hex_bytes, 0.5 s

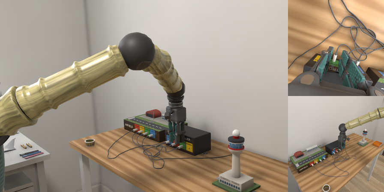R 122 518 1444, 0 100 1, -61 -1 80, 27. Camera 594, -1 21 98, 100 5 0

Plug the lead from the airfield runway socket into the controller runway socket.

64E53162180880495F9C6
